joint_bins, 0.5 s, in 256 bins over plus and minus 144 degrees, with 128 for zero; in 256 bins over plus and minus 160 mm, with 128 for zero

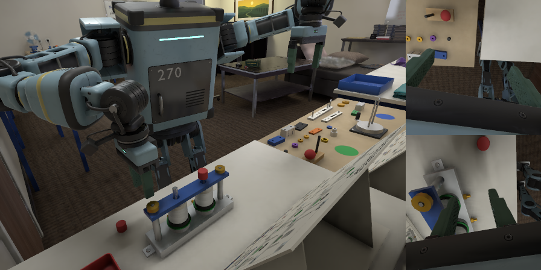R joints 91 55 -87 104 83 -86 -51, 454 -294 120, 0 1 -100, -98 -18 0, 45. L joints 125 60 -96 113 107 -99 54, 395 298 312, 0 0 -100, 0 -100 0, 110. Torso joints 503. Base. Camera 900 -379 462, -78 44 -45, 51 86 -4

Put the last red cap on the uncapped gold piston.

122 135 126 128 125 135 122 104 128 128 128 128 128 128 128 255 129 128 128 128
